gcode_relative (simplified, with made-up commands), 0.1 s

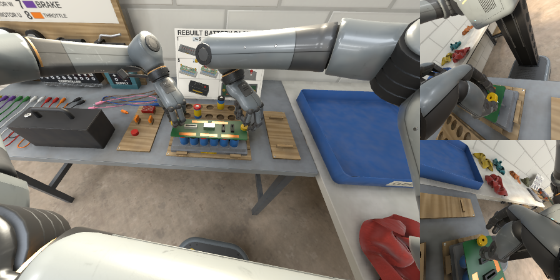R 508 -46 133, -1 0 -100, -63 -78 1, 42, tips 17 18 124, 26 76 125, 6 76 125, -13 40 67. L 484 196 118, -1 -1 -100, 64 77 -1, 16, tips 16 -30 123, 25 -63 125, 6 -62 124, -14 -43 57. Base. Head 9 52. Camera 124 12 495, 61 10 -78, 16 -99 0

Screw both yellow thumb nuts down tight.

T1 G91 G1 X1.0 Y-0.7 Z-5.0 A0.0 B0.0 C0.0 S34.3
T1 M100 (thumb) -0.1 5.8 0.1
T1 M100 (index) -0.9 -6.1 0.0
T1 M100 (middle) 0.0 -6.1 0.0
T2 G91 G1 X0.7 Y1.1 Z0.1 A0.0 B0.0 C0.0 S1.2
